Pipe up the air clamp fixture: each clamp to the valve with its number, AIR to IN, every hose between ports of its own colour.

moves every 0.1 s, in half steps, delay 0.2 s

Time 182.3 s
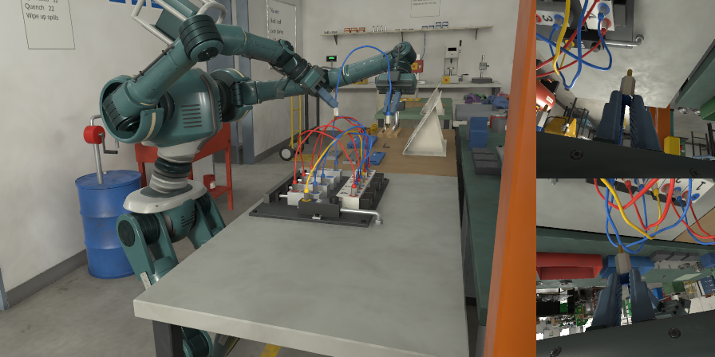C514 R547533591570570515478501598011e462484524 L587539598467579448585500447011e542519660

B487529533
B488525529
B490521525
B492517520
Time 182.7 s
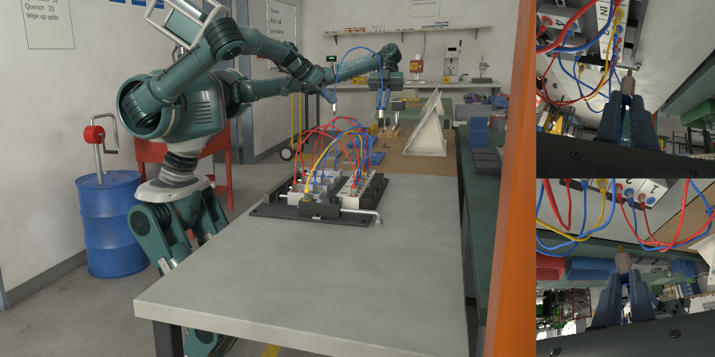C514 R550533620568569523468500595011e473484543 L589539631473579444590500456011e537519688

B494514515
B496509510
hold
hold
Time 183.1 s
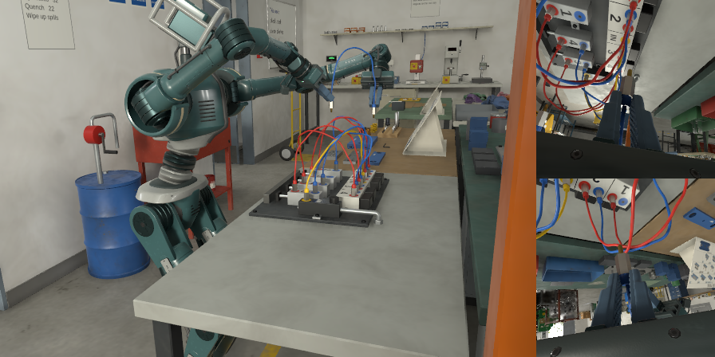C514 R550533636567569527462500592011e478484555 L588539650477579443592500462011e533519703

hold
hold
hold
hold
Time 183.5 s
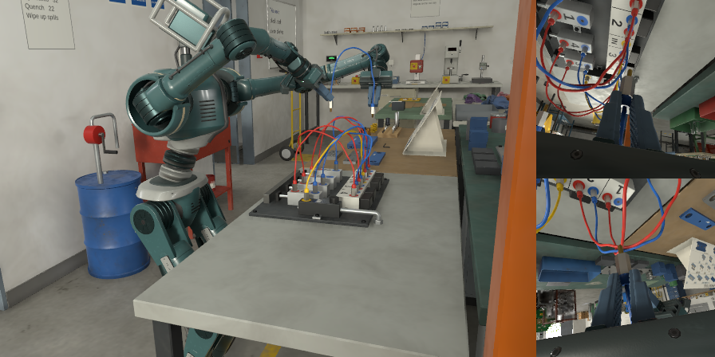C514 R550533638567569528461500592011e478484556 L588539652477579443593500463011e533519705

hold
hold
hold
hold
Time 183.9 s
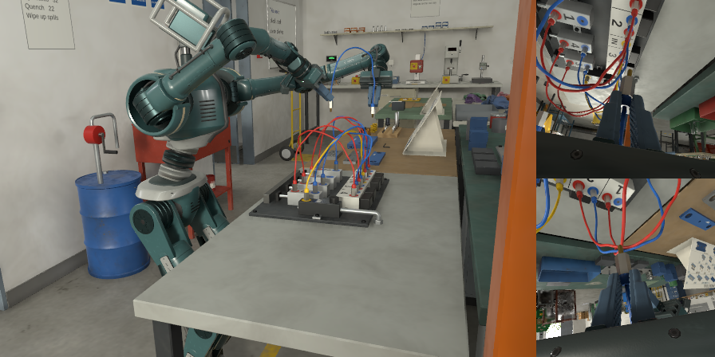C514 R550533638567569528461500592011e478484556 L588539652477579443593500463011e533519705

R500514500 L500516500
R500532500 L499536502
R500562500 L499570502
R499586502 L497598500
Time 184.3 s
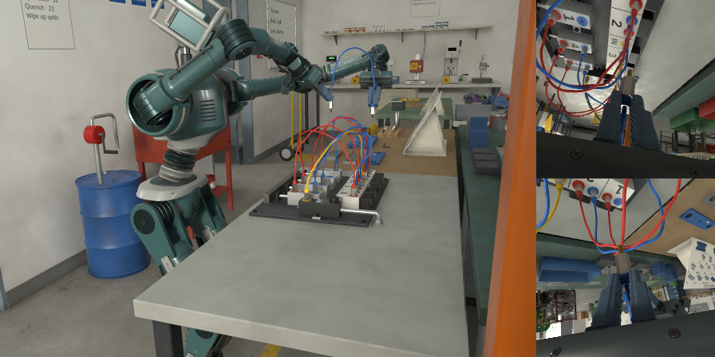C514 R550534638567569528461500592011e478485556 L588540652477579443593500463011e533520705

R497606500 L497618500500498500500
R498616499 L496624502
R498620499499498502500 L498622503
R497620500 L498610503
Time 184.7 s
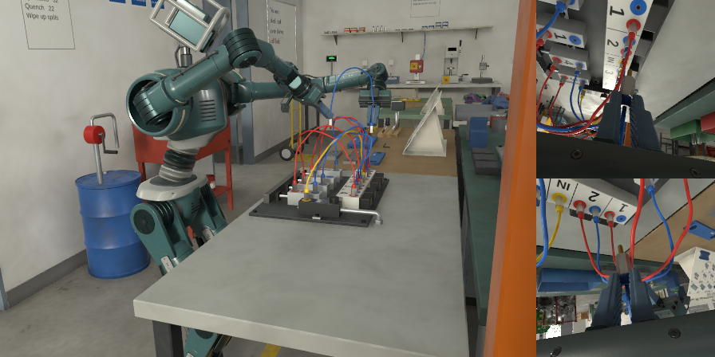C514 R549551638567569528461500592011e482491557 L588559652477579442593500463011e531529710

R498612499 L499582502
R498600499 L497552500503500500500
R498572499 L498524499
R498544499
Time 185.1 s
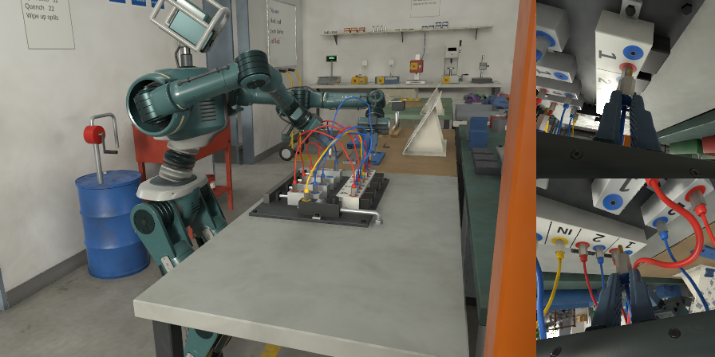C514 R549576638566570528460500592011e489505558 L587582652477578442593500463011e530539711

R500518500
hold
R500500500
hold
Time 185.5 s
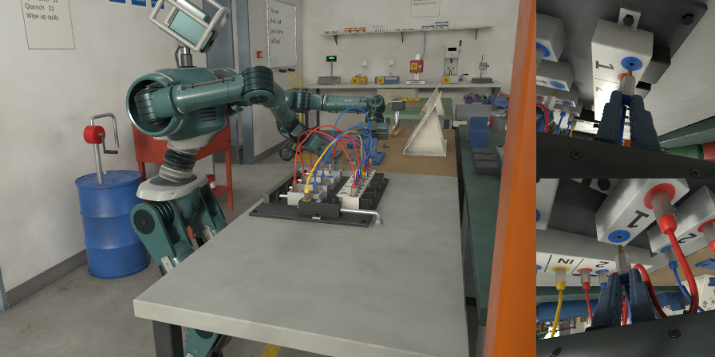C514 R549587638566570529460500592011e491513559 L587585652477579443593500463011e530540711

hold
L500504500
L500510500
L501514498
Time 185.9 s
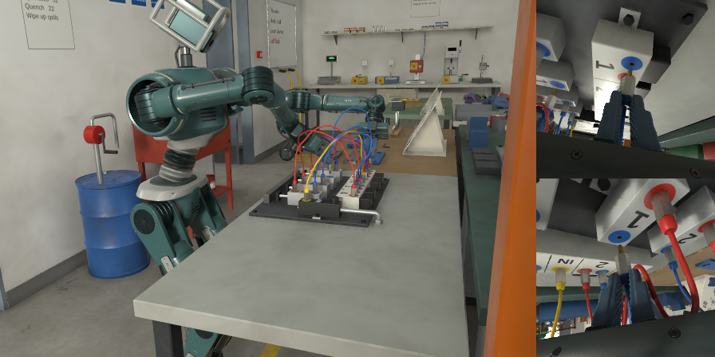C514 R549587638566570529460500592011e491513559 L587585652477579443593500463011e530540711

L500516500
L500518500
L500520503
L499520502
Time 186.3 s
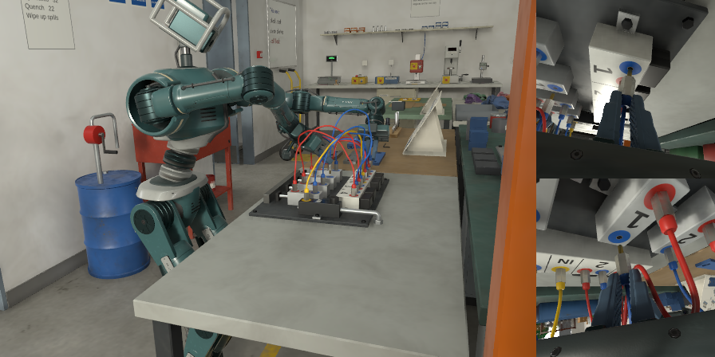C514 R549587638566570529460500592011e491513559 L587587652477579443593500463011e530541710

L499526502
L499532502
L499536502
L499544502
